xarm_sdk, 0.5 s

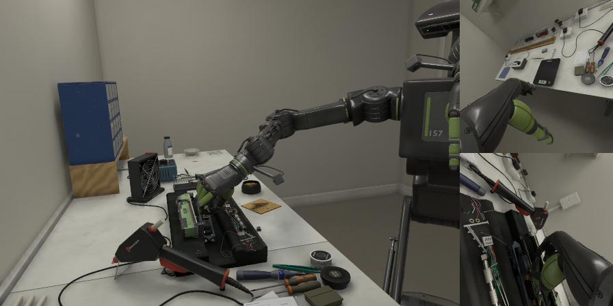R 580 -538 830, 18 -45 -87, 96 -12 27, 3, tips 17 33 107, 18 58 108, 6 44 67, -10 41 60, -21 41 54. L 513 -12 1015, 0 0 -100, -100 0 0, 96, tips 15 12 123, 21 -106 124, 4 -106 125, -13 -107 122, -28 -104 102. Camera 1221 -48 1167, -82 -52 -22, -53 85 -5
right.set_servo_cartesian([579.7, -537.8, 830.3, 163.0, 24.3, 75.4])
right.set_gripper_position(26)
right.move_thumb(17.2, 33.0, 106.7)
right.move_index(18.3, 58.3, 107.9)
right.move_middle(6.3, 43.7, 67.5)
right.move_ring(-10.1, 41.1, 59.7)
right.move_little(-21.3, 40.9, 53.9)
left.set_servo_cartesian([513.1, -11.9, 1014.8, 179.9, 0.1, -89.9])
left.set_gripper_position(850)
left.move_thumb(15.0, 11.9, 123.1)
left.move_index(21.1, -105.6, 124.2)
left.move_middle(4.0, -106.2, 125.3)
left.move_ring(-12.6, -106.9, 121.5)
left.move_little(-28.2, -104.4, 102.2)

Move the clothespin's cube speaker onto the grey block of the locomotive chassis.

right.set_servo_cartesian([579.2, -539.6, 812.0, 163.2, 24.2, 74.6])
right.set_gripper_position(4)
right.move_thumb(17.1, 35.0, 105.7)
right.move_index(19.3, 54.2, 105.9)
right.move_ring(-10.3, 41.0, 59.7)
right.move_little(-21.5, 40.9, 53.4)
left.set_servo_cartesian([513.4, -12.0, 1014.6, 179.8, 0.1, -89.9])
